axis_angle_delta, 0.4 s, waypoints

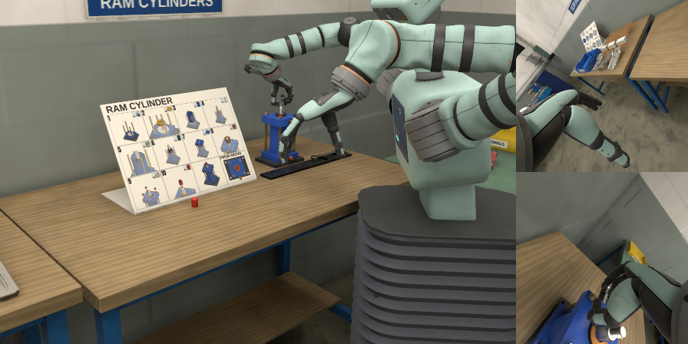R 421 -520 179, 1 1 -100, -75 -66 -1, 12, tips 14 22 91, 14 57 92, 5 36 62. L 328 436 308, 0 0 -100, -94 -35 0, 81, tips 13 10 103, 18 -89 104, 3 -90 105. Base. Camera 346 1295 576, 8 -94 -33, -100 -9 1

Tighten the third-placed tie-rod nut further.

right position: 0.0 0.1 -0.9; rotation: -0.01 0.01 -1.00 26.8; gripper: 1.2; thumb: -0.1 0.0 0.0; index: 0.0 0.0 0.0; middle: 0.0 0.0 0.0
left position: 0.0 0.0 0.0
base: 0.0 0.0 0.0
